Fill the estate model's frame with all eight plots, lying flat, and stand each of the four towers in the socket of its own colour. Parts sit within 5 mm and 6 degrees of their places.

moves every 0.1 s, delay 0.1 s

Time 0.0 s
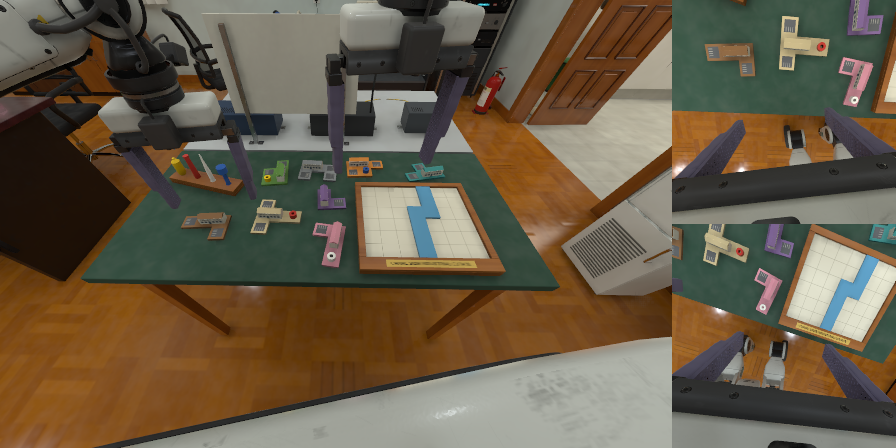C551 R524555325500600500599500517128e594501301 L450577328500600500599500517128e398526276

hold
R500497500 L500497500
R500490500e500491500 L500490500e500491500
R500482500e500482500 L500482500e500482500
R500478500e500478500 L500478500e500478500
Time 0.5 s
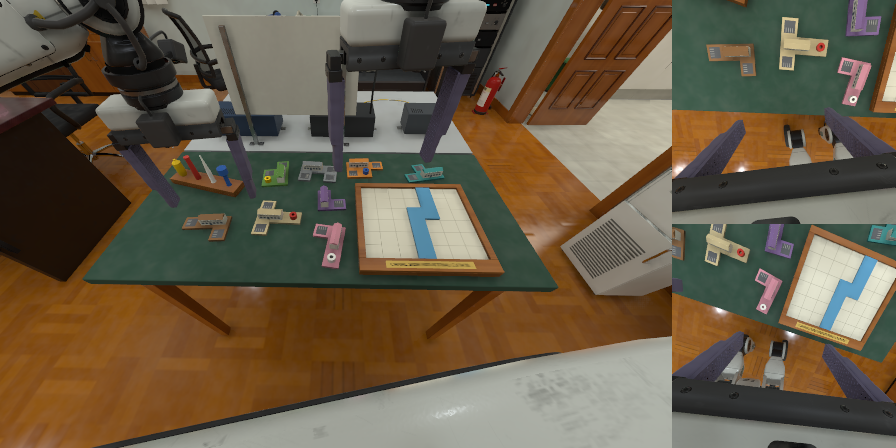C551 R524554325500600500599500517128e594500301 L450576328500600500599500517128e398526276

R500479500e500479500 L500479500e500479500
R500482500e500480500 L500482500e500481500
R500490500e501488500 L500490500e500488500
hold
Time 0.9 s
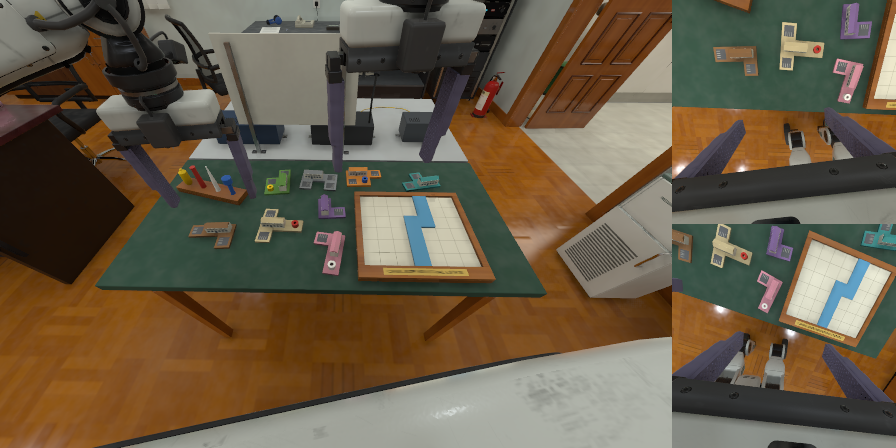C551 R524555325500600500599500517128e594501301 L450577328500600500599500517128e398526277

hold
hold
hold
B501500499
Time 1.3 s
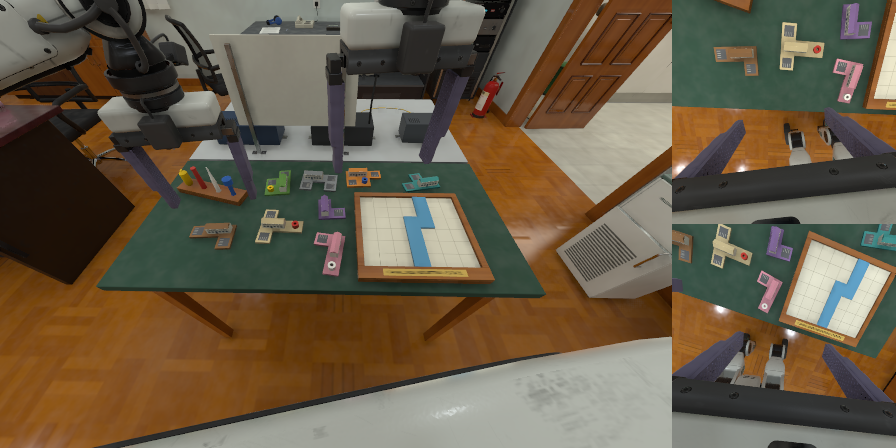C551 R524555325500600500599500517128e594501301 L450577328500600500599500517128e398526276

B509500493
B522500483
B536499472
R501502503 L501502503 B547498463
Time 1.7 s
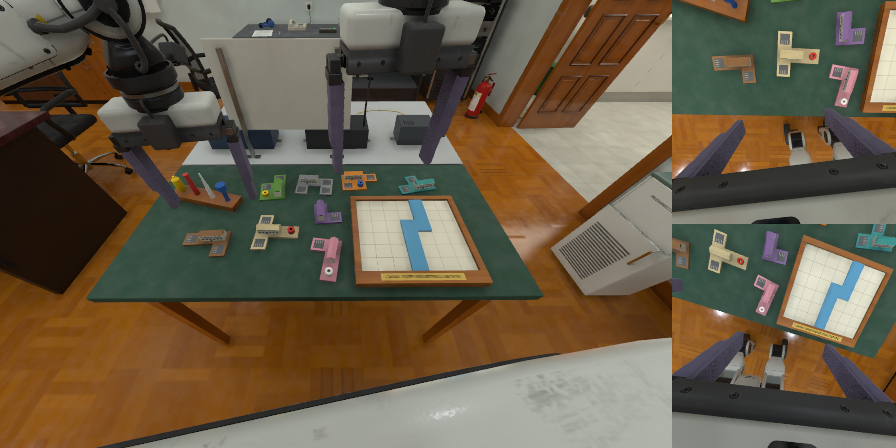C551 R524554325500600501599500517128e594501300 L450577328500600500599500517128e397526272

B554498457
B558498454
B558498454
B554498457
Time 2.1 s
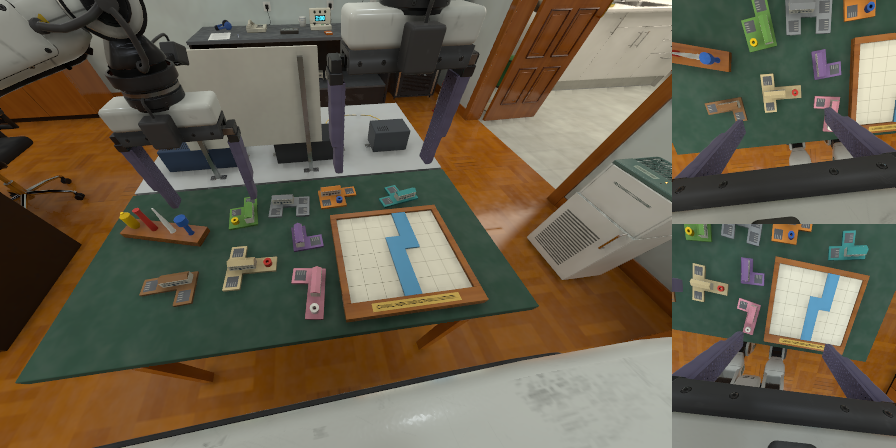C551 R524555325500600500599500517128e595501301 L450577328500600500599500517128e398526276

B546498463
B535498472
B522499482
R499499498 L499499498 B509500493
